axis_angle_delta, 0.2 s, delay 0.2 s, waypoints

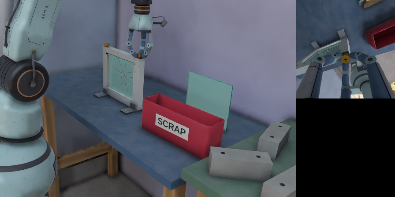R 403 153 242, 1 1 -100, -61 -79 -1, 23, tips 0 -20 147, 16 11 147, -17 9 147. Base. Camera -85 -907 512, 42 83 -36, 90 -43 5

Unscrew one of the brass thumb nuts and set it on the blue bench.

position: -0.1 0.0 0.1; rotation: -0.01 0.00 1.00 54.6; gripper: 0.6; thumb: 0.0 1.3 -0.6; index: -1.4 -0.9 -0.8; middle: 1.4 -0.8 -0.7
base: 0.0 0.0 0.1
